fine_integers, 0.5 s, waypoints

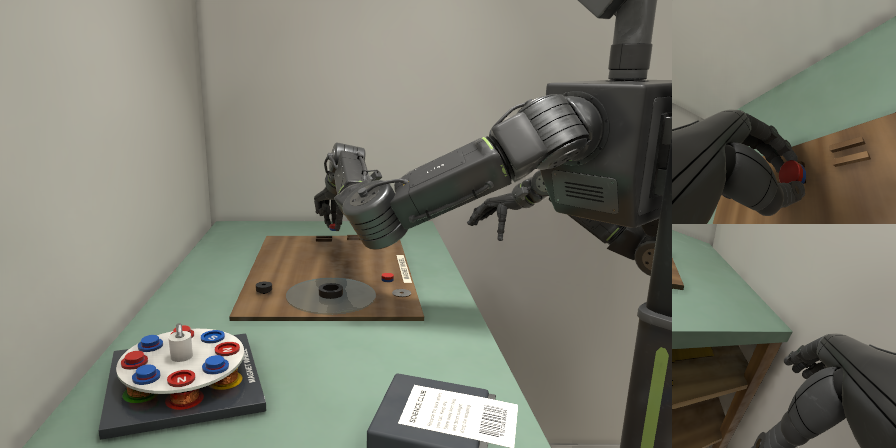R 431 -147 13, 20 29 -93, 98 -5 20, 81, tips 13 -10 103, 18 89 104, 3 90 105, -11 90 102, -24 88 86. L 613 212 53, 1 0 -100, -97 26 -1, 17, tips 13 -25 104, 20 -54 105, 5 -55 105, -8 -33 51, -18 -33 46. Base. Camera -411 1044 430, 75 -61 -27, -63 -77 -1
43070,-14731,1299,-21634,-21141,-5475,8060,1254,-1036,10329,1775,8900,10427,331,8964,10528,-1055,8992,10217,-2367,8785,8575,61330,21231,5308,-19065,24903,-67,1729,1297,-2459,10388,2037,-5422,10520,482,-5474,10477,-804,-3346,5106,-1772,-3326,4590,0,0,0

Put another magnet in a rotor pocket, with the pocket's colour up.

43089,-14659,1337,-21648,-21152,-5470,8060,1252,-1034,10329,1776,8898,10428,330,8961,10529,-1056,8989,10218,-2368,8783,8577,52903,33380,6975,-23096,21305,50,277,1286,-3100,10208,1941,-5018,10419,469,-5278,10379,-796,-3450,4795,-1679,-3406,4489,1,3,-4
